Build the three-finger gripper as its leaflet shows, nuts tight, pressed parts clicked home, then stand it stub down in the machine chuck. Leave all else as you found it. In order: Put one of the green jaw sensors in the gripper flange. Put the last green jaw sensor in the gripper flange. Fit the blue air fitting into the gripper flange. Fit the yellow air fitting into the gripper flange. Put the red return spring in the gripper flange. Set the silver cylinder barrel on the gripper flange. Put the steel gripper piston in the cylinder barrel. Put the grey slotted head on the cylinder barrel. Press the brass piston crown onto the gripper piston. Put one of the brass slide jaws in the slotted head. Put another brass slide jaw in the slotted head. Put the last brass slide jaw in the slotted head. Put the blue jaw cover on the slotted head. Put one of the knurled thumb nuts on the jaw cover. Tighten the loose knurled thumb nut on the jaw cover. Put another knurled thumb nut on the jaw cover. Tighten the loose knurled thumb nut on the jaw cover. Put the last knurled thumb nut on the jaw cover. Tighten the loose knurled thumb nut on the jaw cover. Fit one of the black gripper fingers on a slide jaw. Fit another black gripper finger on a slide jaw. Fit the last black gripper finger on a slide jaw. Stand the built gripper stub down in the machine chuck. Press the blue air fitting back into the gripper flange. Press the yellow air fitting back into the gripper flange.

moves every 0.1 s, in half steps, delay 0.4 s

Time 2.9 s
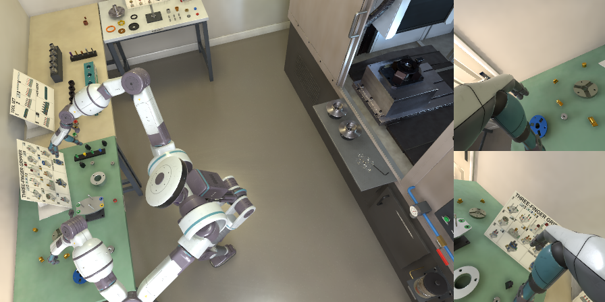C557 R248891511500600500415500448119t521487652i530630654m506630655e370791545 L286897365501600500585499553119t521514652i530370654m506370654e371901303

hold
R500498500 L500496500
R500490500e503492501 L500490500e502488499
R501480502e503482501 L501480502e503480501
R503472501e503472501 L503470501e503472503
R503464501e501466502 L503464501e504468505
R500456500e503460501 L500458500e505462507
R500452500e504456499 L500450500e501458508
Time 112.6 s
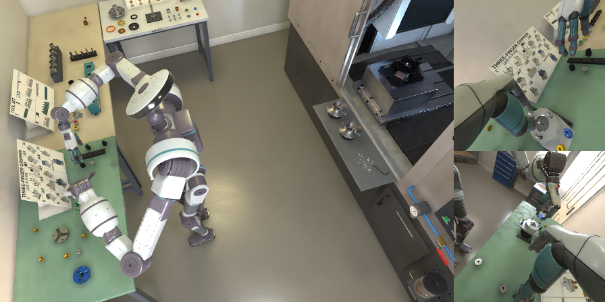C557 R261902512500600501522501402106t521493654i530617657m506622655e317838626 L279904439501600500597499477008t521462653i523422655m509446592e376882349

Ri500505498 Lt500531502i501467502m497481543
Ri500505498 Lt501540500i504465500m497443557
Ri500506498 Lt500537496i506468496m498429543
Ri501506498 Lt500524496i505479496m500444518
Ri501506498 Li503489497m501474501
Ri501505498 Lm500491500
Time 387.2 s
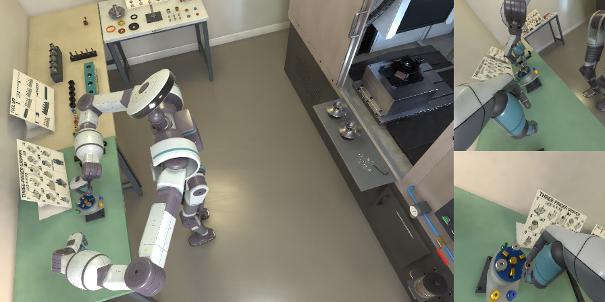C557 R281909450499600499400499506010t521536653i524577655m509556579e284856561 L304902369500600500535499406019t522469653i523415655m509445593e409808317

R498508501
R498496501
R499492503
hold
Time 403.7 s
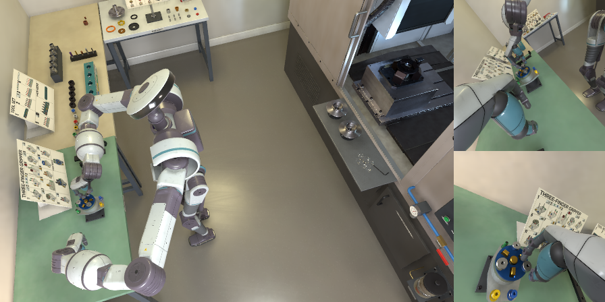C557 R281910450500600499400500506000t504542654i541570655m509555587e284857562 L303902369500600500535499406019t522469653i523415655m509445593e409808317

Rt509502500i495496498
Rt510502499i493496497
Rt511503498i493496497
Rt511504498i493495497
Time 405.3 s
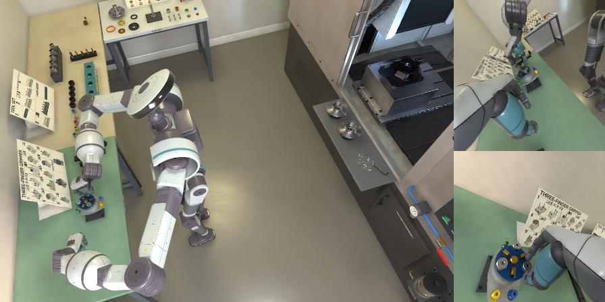C557 R281910450500600499400500506014t515533653i531579655m509555587e284857562 L303902369500600500535499406019t522469653i523415655m509445593e410808317

Rt507508499i494491498
Rt507504500i496494499
Rt508503500i496495498
Rt509502499i495496497
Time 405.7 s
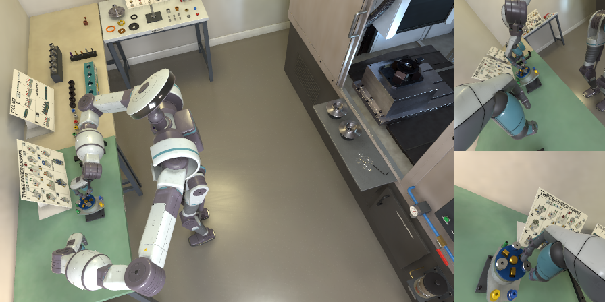C557 R281910450500600499400500506000t505544653i540570655m509555587e284857562 L303902369500600500535499406019t522469653i523415655m509445593e409808317

Rt510502499i494496497
Rt510503499i493496498
Rt511504499i493495498
Rt511505499i493495498
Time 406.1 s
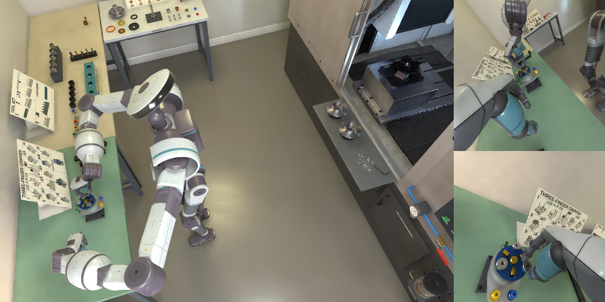C557 R281910450500600499400500506000t508543653i537570655m509555587e284857562 L303902369500600500535499406019t522469653i523415655m509445593e409808317

Rt511506498i495494498
hold
Rt504498500i498503500
Rt502495500i499506500
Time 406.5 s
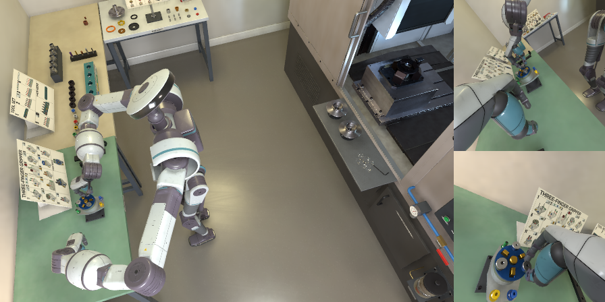C557 R281910450500600499400500506006t514538653i529574655m509555587e284857562 L303902369500600500535499406019t522469653i523415655m509445593e409808317

Rt500496500i502505500
Rt493499500i507502500
Rt487504500i513497500
Rt485509500i515492500
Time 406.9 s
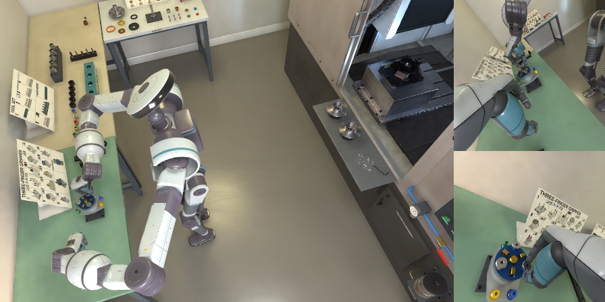C557 R281910450500600499400500506011t520535654i524576655m509555587e284857562 L303901369500600499535499406019t522469653i523415655m509445593e409808317

Rt489510499i510491499
Rt497509499i502492499
Rt504509499i496492498
Rt508509499i494491498
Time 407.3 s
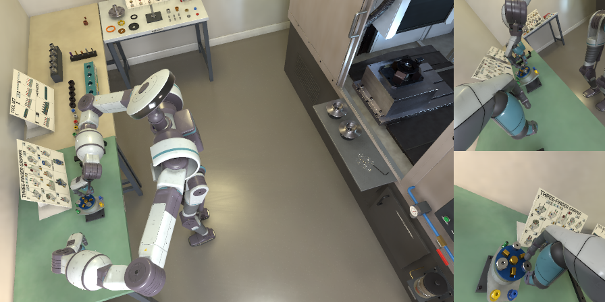C557 R281910450500600499400500506012t511534654i534578655m509555587e284857562 L304902369500600500535499406019t522469653i523415655m509445593e410808317

Rt508504500i496494498
Ri496495498
Rt508502500i495496498
Rt509502499i494496498
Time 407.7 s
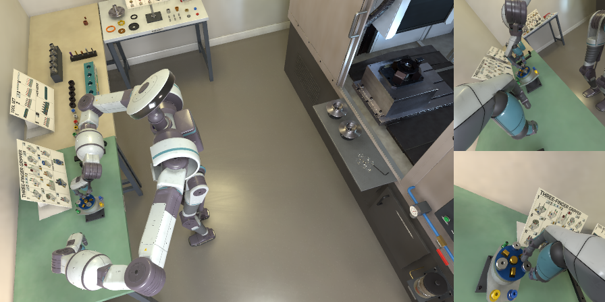C557 R281910450500600499400500506000t506545653i539569654m509555587e284857562 L303902369500600500535499406019t522469653i523415655m509445593e409808317

Rt511502499i494496498
Rt511503499i493496498
Rt512504499i494495498
Rt511506498i494494497
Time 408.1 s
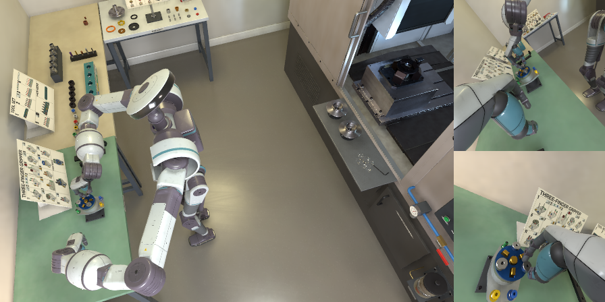C557 R281910450500600499400500506000t508543653i536571655m509555587e284857562 L303902369500600500535499406019t522469653i523415655m509445593e409808317

Ri496494498
Rt505499500i498502500
Rt503496500i500505500
Rt502496500i501506500
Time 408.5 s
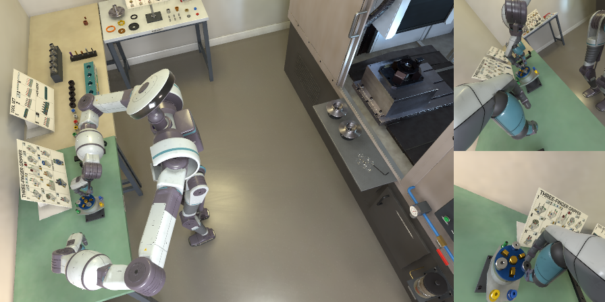C557 R281910450500600499400500506007t516538653i527574655m509555587e284857562 L303902369500600500535499406019t522469653i523415655m509445593e409808317

Rt496498500i504503500
Rt489502500i511499500
Rt484507500i514493500
Rt486509500i513491500
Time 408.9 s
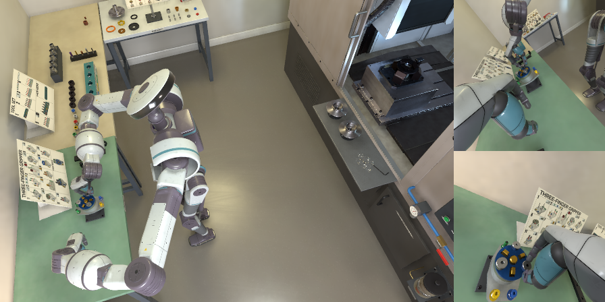C557 R281910450500600499400500506013t520534653i524578655m509555587e284857562 L303901369500600500535499406019t522469653i523415655m509445593e410808317

Rt494509500i505491500
Rt503509500i499492499
Rt508509499i495491498
Rt509505499i495493498
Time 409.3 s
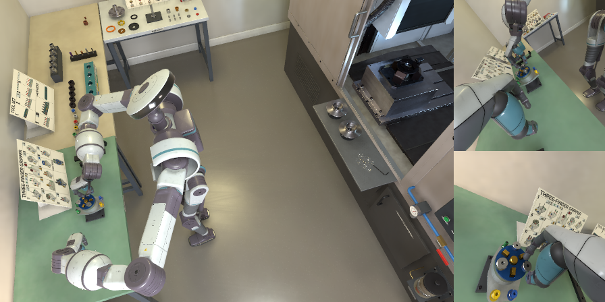C557 R281910450500600499400500506009t507536654i537576655m509555587e284857562 L303902369500600500535499406019t522469653i523415655m509445593e410808317

Ri495495498
Rt507503500
Rt508503500i495496498
Rt510503499i494496498
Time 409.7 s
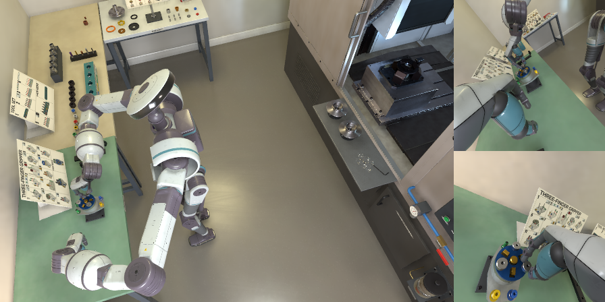C557 R281910450500600499400500506000t507545653i539569655m509555587e284857562 L303902369500600500535499406019t522469653i523415655m509445593e409808317

Rt511502499i493496498
Rt512503498i493495497
Rt511505498i493495497
Rt510507498
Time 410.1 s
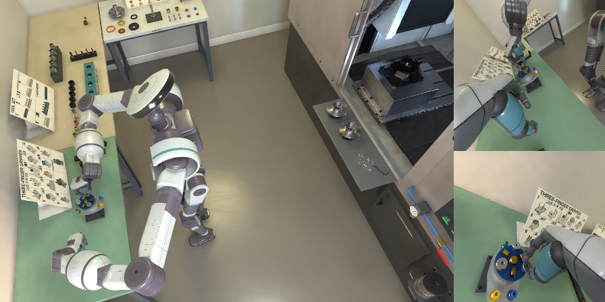C557 R281910450500600499400500506000t509543653i535571655m509555587e284857562 L303902369500600500535499406019t522469653i523415655m509445593e409808317

Rt505499500i496502500
Rt504497500i499504500
Rt503495500i500505500
R499500498t499497500i503504500
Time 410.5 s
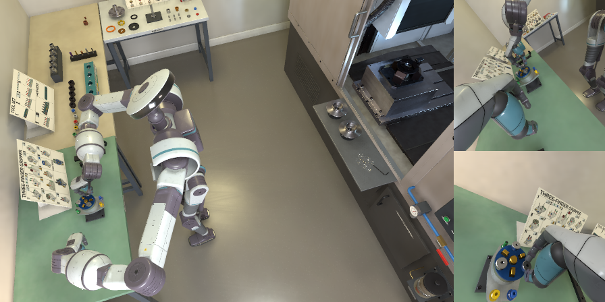C557 R281910450500600499400500506007t516537653i527574655m509555587e284857562 L303902369500600500535499406019t522469653i523415655m509445593e409808317

Rt491500500i508501500
Rt485505500i513495500
Rt485509500i514492500
Rt491510500i509491500
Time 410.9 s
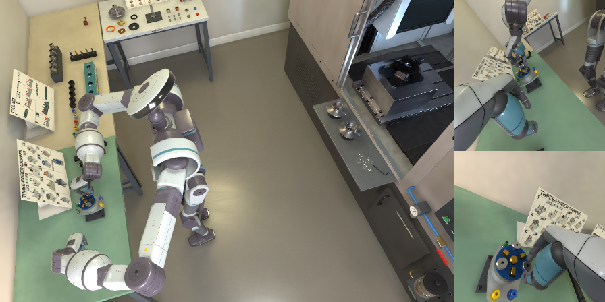C557 R281910450500600499400500506014t521533653i524579654m509555587e284857562 L304901369500600500535499406019t522469653i523415655m509445593e410808317

Rt499509499i501492499
Rt506509499i496491498
Rt508508499i494491498
Rt507504500i495494498
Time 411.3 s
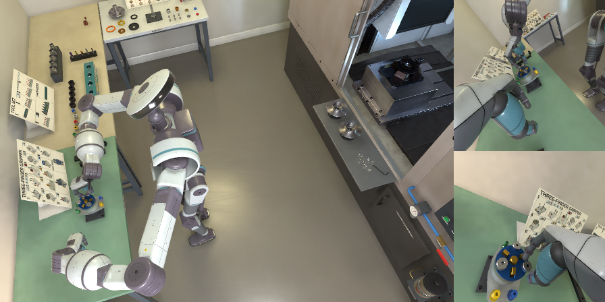C557 R281910450500600499400500506007t505538653i539574655m509555587e284857562 L303902369500600500535499406019t522469653i523415655m509445593e409808317

Rt508503500i496495498
Rt508502500i495496498
Rt510502499i495496498
Rt511502499i494496498
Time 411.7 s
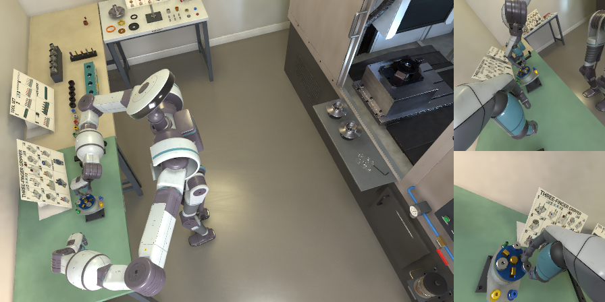C557 R281910450500600499400500506000t506545653i538569655m509555587e284857562 L303902369500600500535499406019t522469653i523415655m509445593e409808317

Rt511503499i493496498
Rt511505499i493495498
Rt511506498i494494497
Ri497494498
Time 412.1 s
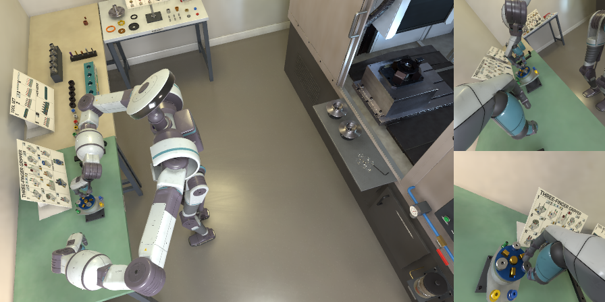C557 R281910450500600499400500506002t510541653i534572655m509555587e284857562 L303902369500600500535499406019t522469653i523415655m509445593e409808317

Rt505498500i498503500
Rt503496500i500506500
Rt501496500i501505500
Rt495498500i506502500
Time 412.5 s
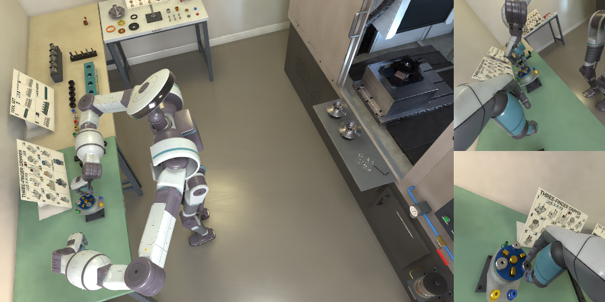C557 R281910450500600499400500506008t518537653i525575655m509555587e284857562 L303902369500600500535499406019t522469653i523415655m509445593e409808317

Rt488503500i512497500
Rt484508500i514493500
Rt488510500i511491500
Rt495509499i504492499
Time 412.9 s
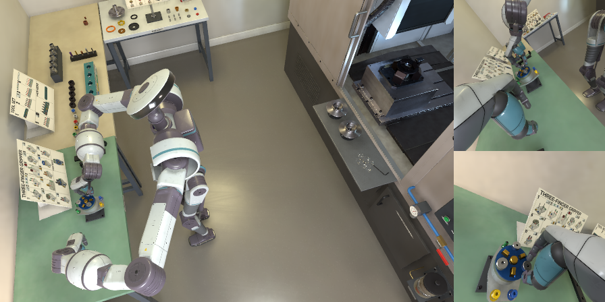C557 R281910450500600499400500506015t520533653i525580655m509555587e284857562 L304902369500600500535499406019t522469653i523415655m509445593e410808317

Rt504509499i498491498
Rt507509499i494491498
Rt508504500i495494499
hold
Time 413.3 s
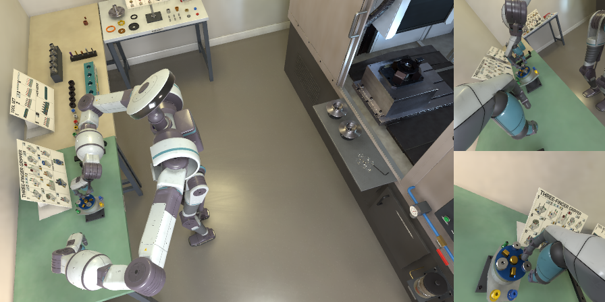C557 R281910450500600499400500506004t504540654i541572655m509555587e284857562 L303902369500600500535499406019t522469653i523415655m509445593e410808317

Rt508502500i496496498
Rt509502499i495496497
Rt510502499i493496497
Rt511503499i493496498
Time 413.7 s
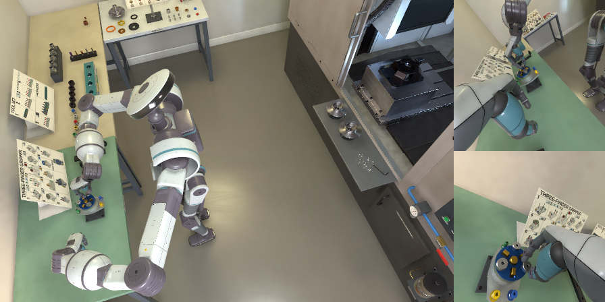C557 R281910450500600499400500506000t507544653i538569655m509555587e284857562 L303902369500600500535499406019t522469653i523415655m509445593e409808317

Rt511504499i493495498
Rt511505498i494495498
Rt510507498
Rt506499500i497502500
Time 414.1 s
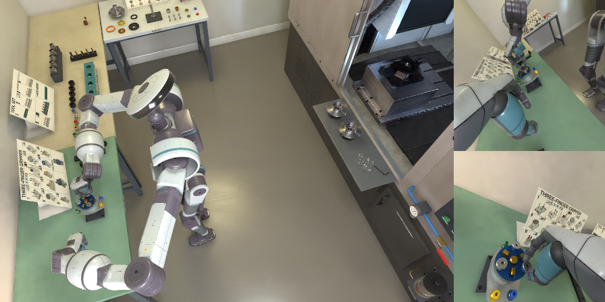C557 R281910450500600499400500506004t511540653i533573655m509555587e284857562 L303902369500600500535499406019t522469653i523415655m509445593e409808317

Rt504496500i499505500
R499500498t502495500i499505500
Rt497497500i503503500
Rt490501500i510499500
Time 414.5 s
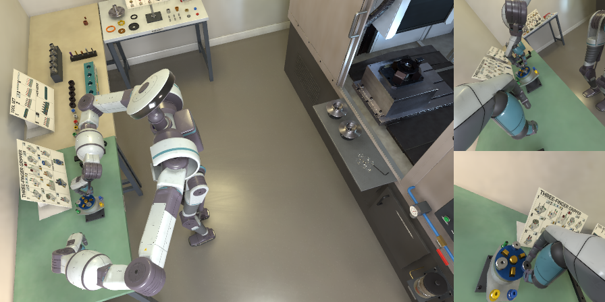C557 R281910450500600499400500506009t518536653i525575655m509555587e284857562 L303902369500600500535499406019t522469653i523415655m509445593e409808317

Rt485506500i515494500
Rt486510500i514492500
Rt492510500i507492500
Rt501509500i500492499
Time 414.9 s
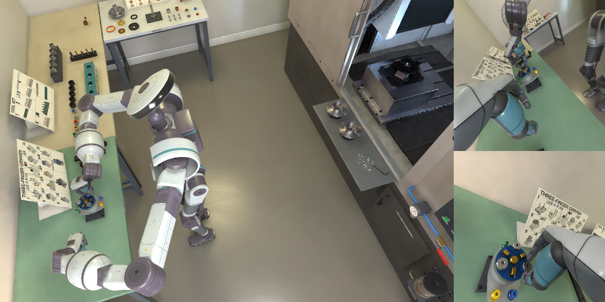C557 R281910450500600499400500506016t519532653i526580655m509555587e284857562 L304902369500600500535499406019t522469653i523415655m509445593e410808317

Rt507509499i495491498
Rt508508499i494491498
Rt507504499i495495498
Rt507503500
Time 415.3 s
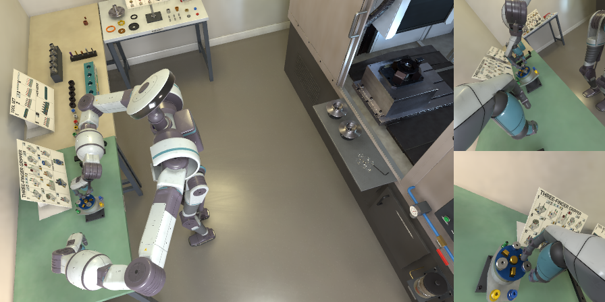C557 R281910450500600499400500506002t503541653i541571655m509555587e284857562 L303902369500600500535499406019t522469653i523415655m509445593e409808317

Rt509502500i495496498
Rt510502499i494496497
Rt511502499i493496498
Rt511504498i493496497
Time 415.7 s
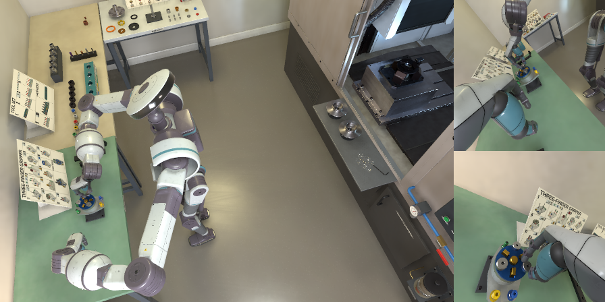C557 R281910450500600499400500506000t507545653i538569655m509555587e284857562 L303902369500600500535499406019t522469653i523415655m509445593e409808317

Rt511505498i494495497
Rt511506498i495494498
hold
Rt504498500i498503500
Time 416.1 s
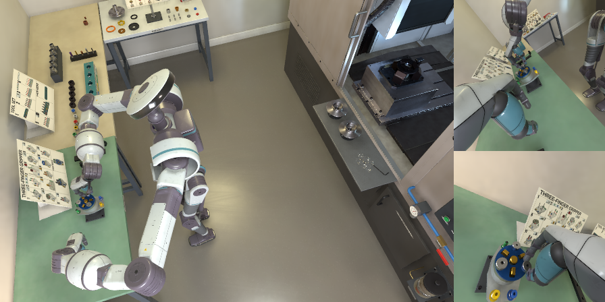C557 R281910450500600499400500506005t512539653i531573655m509555587e284857562 L303902369500600500535499406019t522469653i523415655m509445593e409808317

Rt502495500i499506500
Rt500496500i502505500
Rt493499500i507502500
Rt487504500i513496500
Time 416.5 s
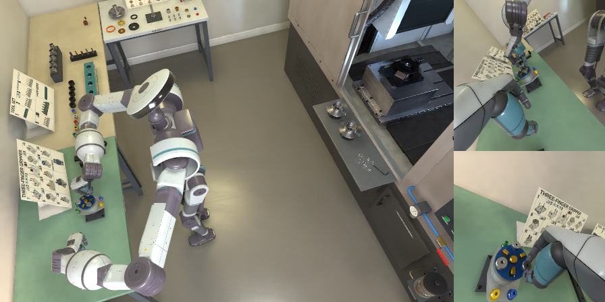C557 R281910450500600499400500506009t519536653i524575655m509555587e284857562 L303901369500600499535499406019t522469653i523415655m509445593e410808317

Rt484509500i514492500
Rt489510500i510491500
Rt498509499i503492499
Rt505509499i497492498
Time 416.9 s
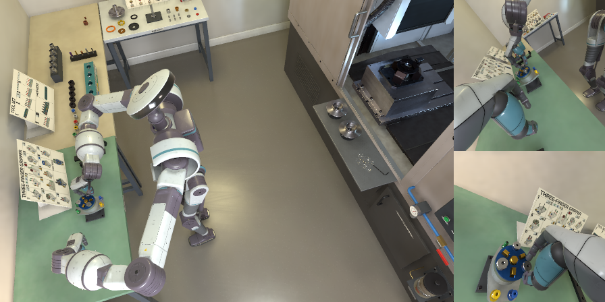C557 R281910450500600499400500506015t519532653i527580655m509555587e284857562 L304902369500600500535499406019t522469653i523415655m509445593e410808317

Rt508509499i494491498
Rt507504501i495494499
Rt507503500
Rt508502500i495496498
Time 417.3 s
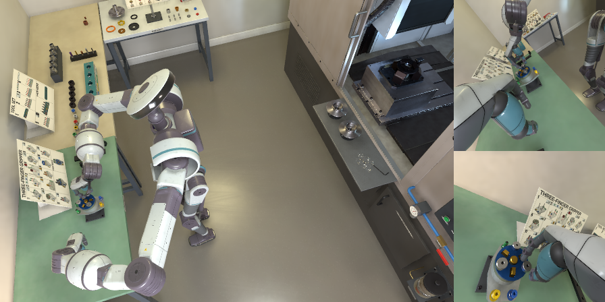C557 R281910450500600499400500506000t505543653i540570654m509555587e284857562 L303902369500600500535499406019t522469653i523415655m509445593e409808317

Rt509502499i494496497
Rt510502499i493496497
Rt511503498i493496497
Rt512504499i494495498
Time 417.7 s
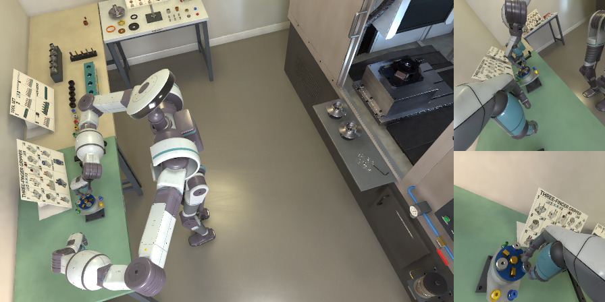C557 R281910450500600499400500506000t507544653i537570655m509555587e284857562 L303902369500600500535499406019t522469653i523415655m509445593e410808317

Rt511506498i494494498
Rt510507498
Rt505499500i498502500
Rt503496500i500505500
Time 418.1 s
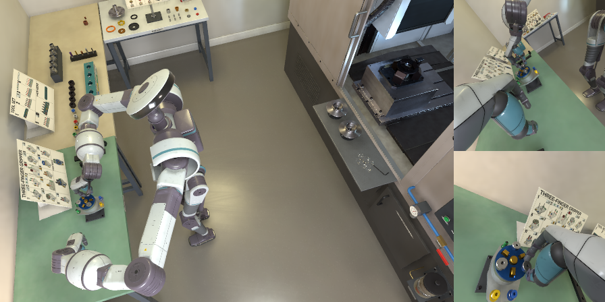C557 R281910450500600499400500506005t512539653i531573655m509555587e284857562 L303902369500600500535499406019t522469653i523415655m509445593e409808317

Rt501496500i500506500
Rt496498500i505503500
Rt489502500i511498500
Rt485507500i515493500
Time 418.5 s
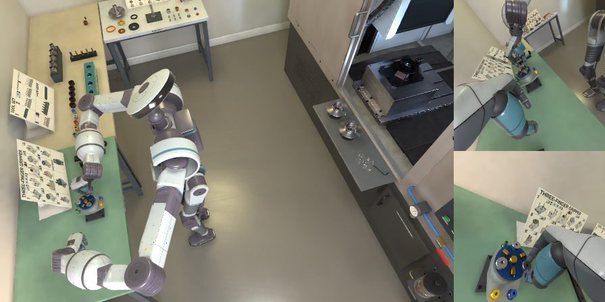C557 R281910450500600499400500506010t519535653i524576655m509555587e284857562 L303901369500600499535499406019t522469653i523415655m509445593e410808317

Rt486509500i512491500
Rt494509500i505492500
Rt502509500i498492499
Rt508509499i495491498
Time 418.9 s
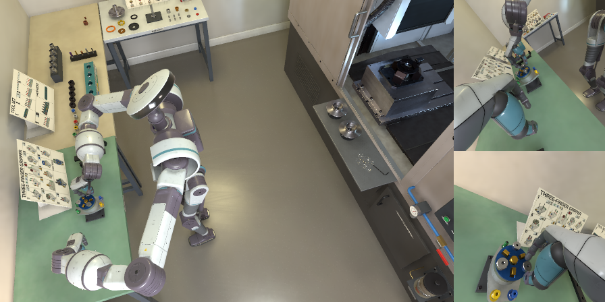C557 R281910450500600499400500506013t513533653i532579655m509555587e284857562 L303902369500600500535499406019t522469653i523415655m509445593e410808317

Rt508506500i495493498
Rt507503499i496495498
Rt508503500i496495498
Rt509502499i495496498
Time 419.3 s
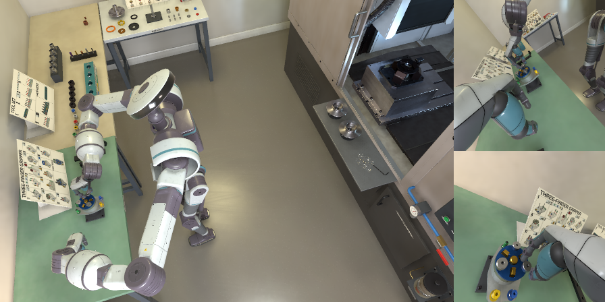C557 R281910450500600499400500506000t506544654i539569655m509555587e284857562 L303902369500600500535499406019t522469653i523415655m509445593e409808317

Rt510503499i494496498
Rt511503498i493496497
Rt511504498i493496497
Rt511505498i493495497
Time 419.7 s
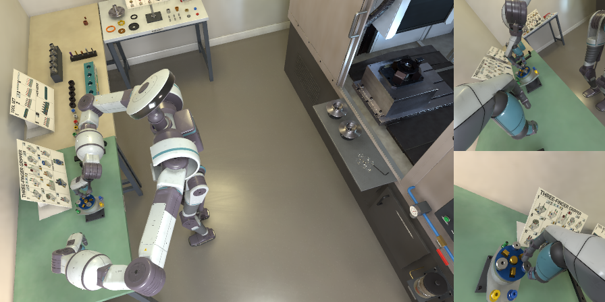C557 R281910450500600499400500506000t508543653i537570655m509555587e284857562 L303902369500600500535499406019t522469653i523415655m509445593e409808317

Rt510506498i495494498
Rt506499500i497501500
Rt504497500i499504500
Rt503496500i500506500
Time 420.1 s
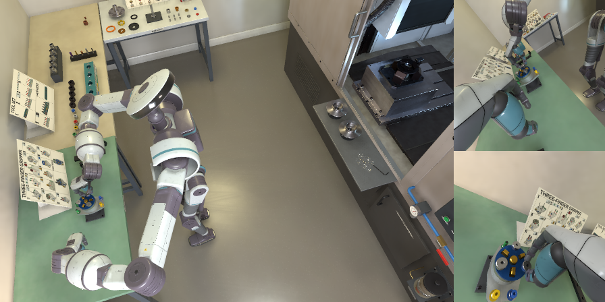C557 R281911450500600499400500506007t515538653i529574655m509555587e284857562 L303902369500600500535499406019t522469653i523415655m509445593e409808317

Rt499497500i503504500
Rt491500500i508501500
Rt485505500i513495500
Rt485509500i514491500
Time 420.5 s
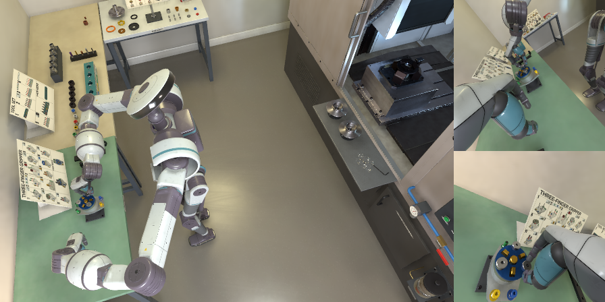C557 R281910450500600499400500506012t520534653i524577655m509555587e284857562 L303901369500600499535499406019t522469653i523415655m509445593e410808317

Rt491510500i509491500
Rt499509500i501492499
Rt506509499i496491498
Rt508508499i494491498
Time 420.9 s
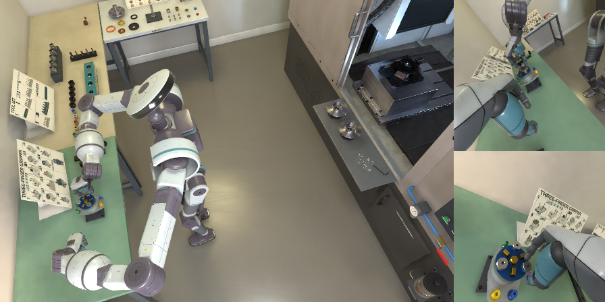C557 R281910450500600499400500506012t509535653i535578655m509555587e284857562 L303902369500600500535499406019t522469653i523415655m509445593e409808317

Rt507504500i495494499
Rt507503500i495495498
Rt508502500i495496498
Rt510502499i495496497
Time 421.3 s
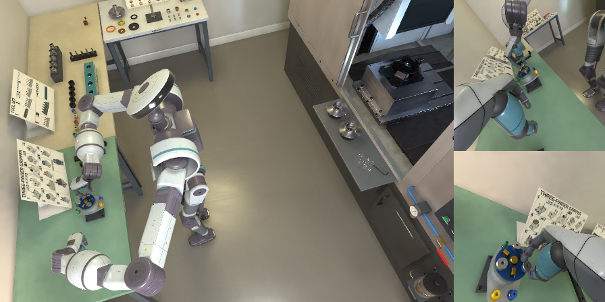C557 R281910450500600499400500506000t506545653i539569654m509555587e284857562 L303902369500600500535499406019t522469653i523415655m509445593e409808317

Rt511503499i494496498
Rt511503498i493496497
R502500499t511505499i493495498
Rt511506498i495494498
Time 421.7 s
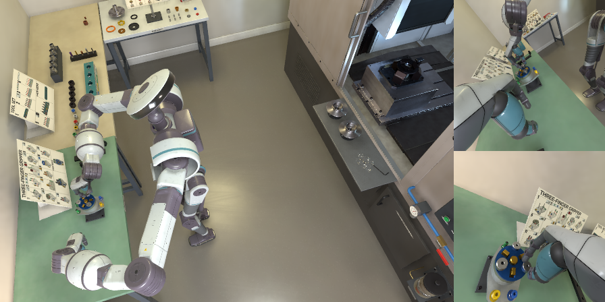C557 R281910450500600499400500506000t508542653i535571655m509555587e284857562 L303902369500600500535499406019t522469653i523415655m509445593e409808317

Ri497494498
Rt505498500i498502500
Rt503495500i499505500
Rt501496500i501505500
